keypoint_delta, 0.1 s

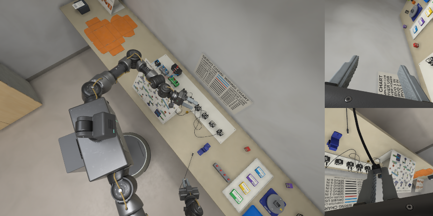R 218 1153 -93, -5 74 67, -100 0 -6, 12. L 260 996 364, 90 13 -41, -15 99 -1, 73. Base. Camera 2284, 6 94 32, 100 -6 0

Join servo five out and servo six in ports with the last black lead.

R502486502488497504512497506 L501505496499500499500500499 B500500500
